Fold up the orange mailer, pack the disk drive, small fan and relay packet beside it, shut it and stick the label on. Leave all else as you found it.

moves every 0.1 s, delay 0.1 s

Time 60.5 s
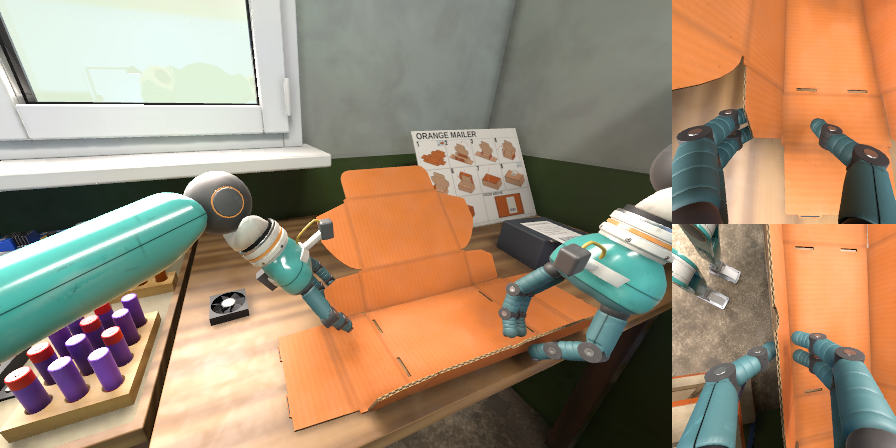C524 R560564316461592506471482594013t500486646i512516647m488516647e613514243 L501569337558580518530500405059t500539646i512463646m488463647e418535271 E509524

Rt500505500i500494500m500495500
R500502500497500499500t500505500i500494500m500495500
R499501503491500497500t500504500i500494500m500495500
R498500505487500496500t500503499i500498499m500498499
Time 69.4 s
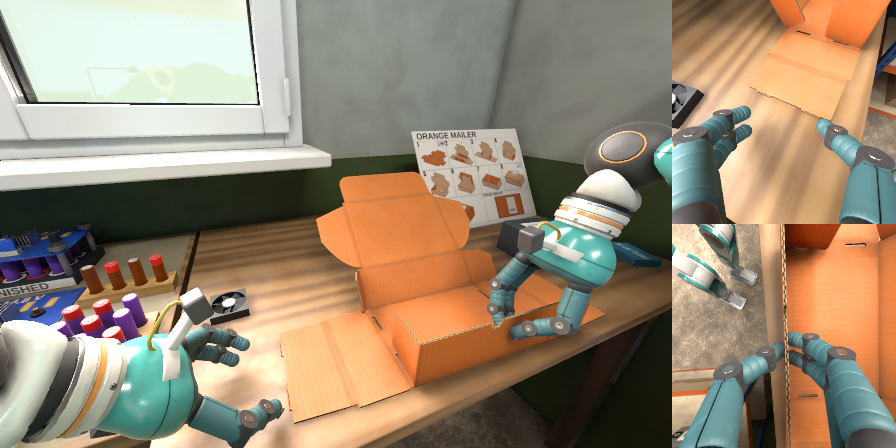C524 R559564321466593490468498595000t500495644i512509646m488508645e605511256 L474570307549569554569508428073t500545646i512456647m488456647e376508263 E509524

L500500501
hold
hold
R500505500499501499500 L501501502
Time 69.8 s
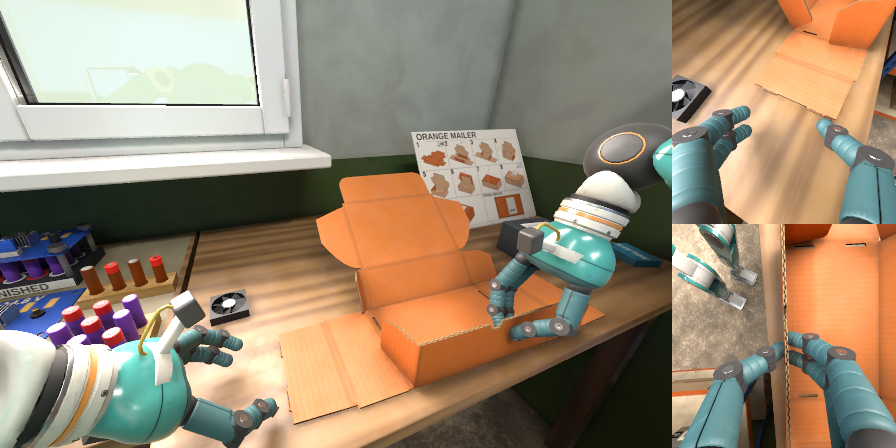C524 R558564320466593490467498595000t500495644i512509646m488508645e605511256 L473570308548568555570509429073t500546646i512455647m488455647e375509261 E509524

R500501501498502500500 L501501504500501500500
R503495502497502504500 L500501504
R507488504496501509500 L499500504
R510484504496500512500 L500500503500501500500
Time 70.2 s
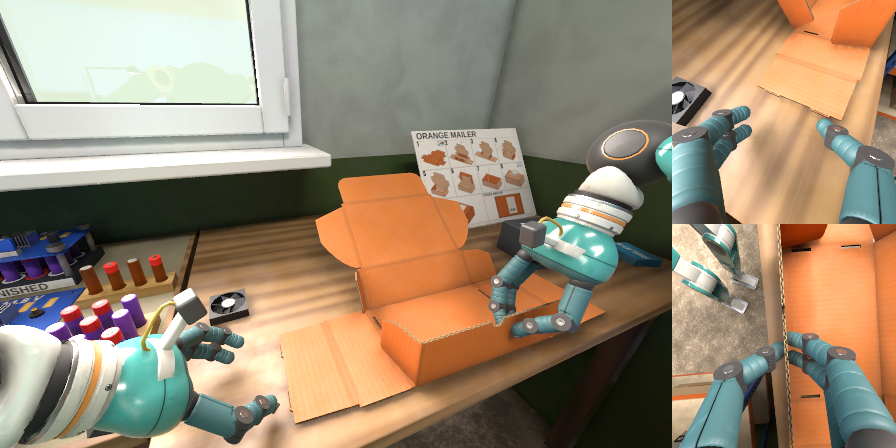C524 R559562321462592488470500595000t500495644i512509646m488509645e605511256 L473570309548568555569509428073t500546646i512455647m488455647e375508261 E509524

R510484503496500513500 L500501503
R510485503496500512500 L499502502
R509486503496500511500 L501501503
R505492502498500508500 L510502506499500500500
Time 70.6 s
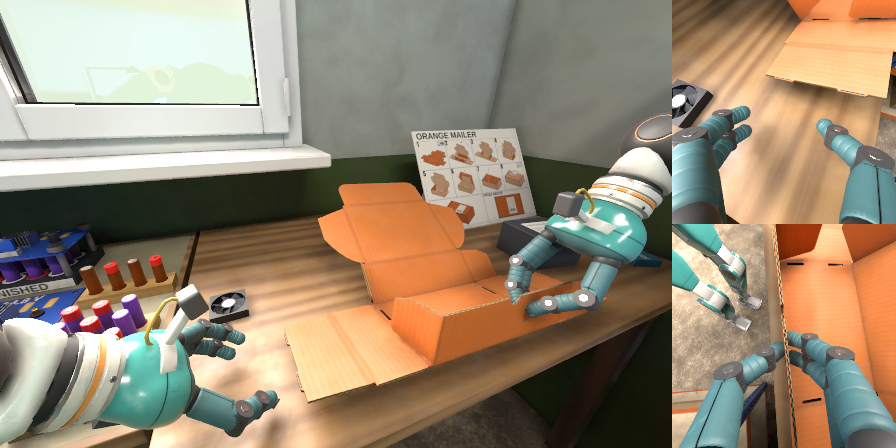C524 R563555322446582483469500595000t500495644i512508647m488509645e605508257 L473570310549568555569509428073t500546646i512455647m488455647e375508262 E509524

L520502508499500499500
L524501509499499499500
R499502500500500499500 L521499509499499499500
R495510498501500493500 L514495510498503498500
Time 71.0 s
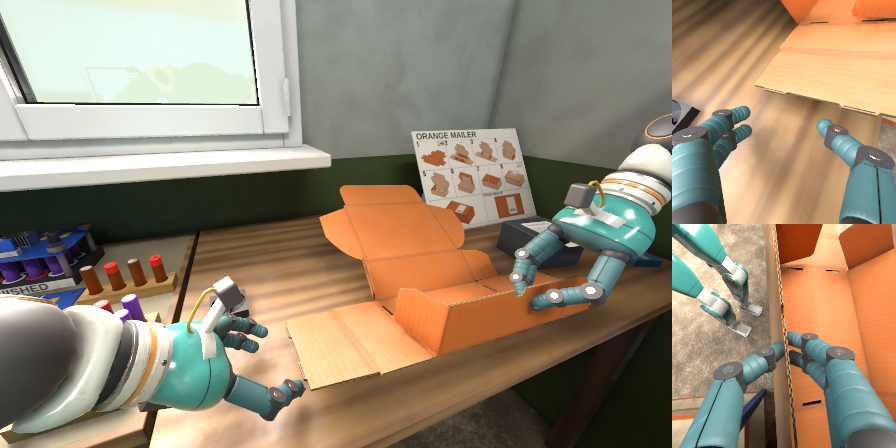C524 R564554322442580482469499595000t500494644i512508647m488509645e605508258 L482571313549568554569507428073t500546646i512455647m488455647e381512266 E509524

R491518495503500488500 L507491512497506497500
R488522494504500486500 L504488512497507497500e497476519
R488523494504501486500 L503488510497507497500
R490522497504500489500 L502492506t500501500
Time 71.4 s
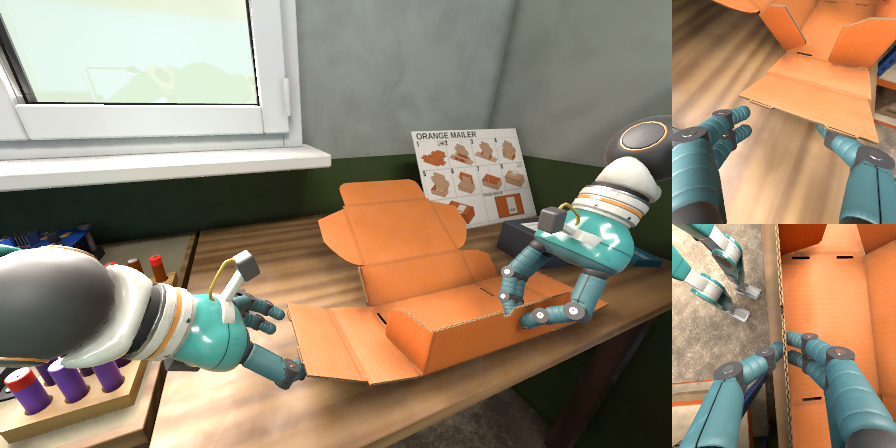C524 R560561321458590486469500595000t500494644i512508646m488509645e605509256 L485566318556568547563502422073t500546646i512455647m488455647e382507272 E509524

R494519500503500493500 L501497502
R497513500
R498513499
hold
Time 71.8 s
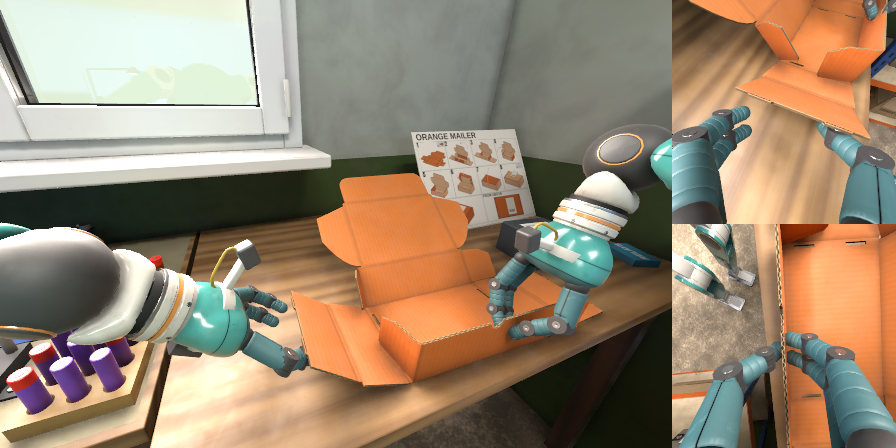C523 R559565322465593491470498595000t500494644i512507645m488508645e605511256 L486565319558568545561500421073t500546646i512455647m488455647e382504275 E509524

hold
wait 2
L501499503
L501498503
Lt500501499
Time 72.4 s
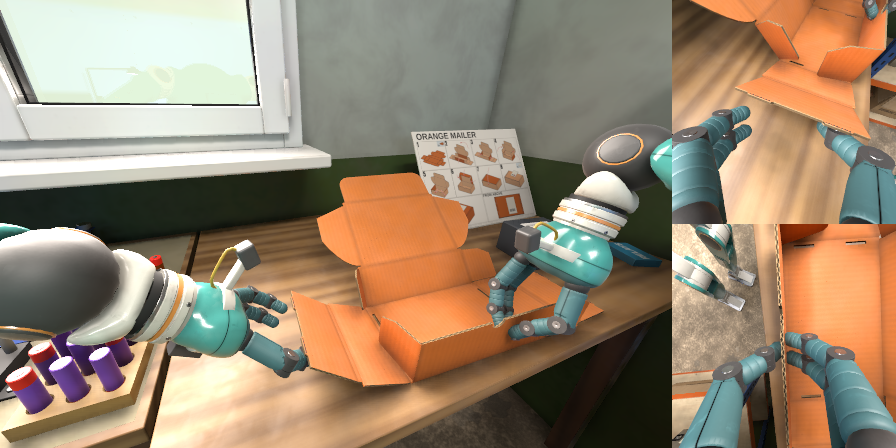C523 R559565322465593490470499595000t500493644i512507645m488508645e605511256 L486565319558568545561500421074t500546646i512455647m488455647e382504275 E509524

hold
L500500502
hold
L501499506499500499500t500503500i500497500m500497500
L502496517498500495500
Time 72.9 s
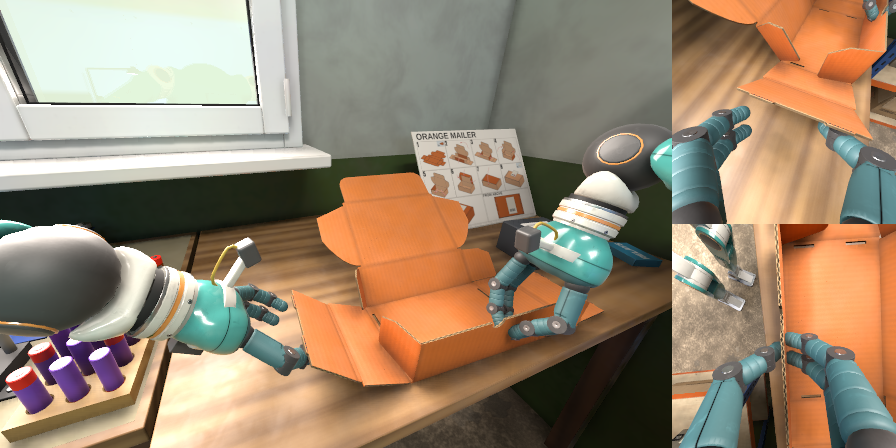C523 R559565322465593490470499595000t500493644i512507645m488507645e605511256 L486565320558568545561500421075t500547645i512455647m488455647e382503276 E509524

L502493525497500492500t500506501i500495500m500495500
L503492528496500491500t500505501m500496500
L505493527496500490500t500507500i500494500m500494500
L508493527497500490500t500506500
